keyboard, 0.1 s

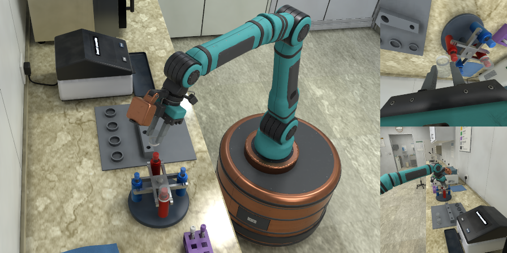R -26 1031 998, -31 90 -30, 70 0 -71, 31. Camera 1225, 5 70 71, 100 -8 0

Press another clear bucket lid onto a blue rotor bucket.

> a7 r7 s20 q1 x31
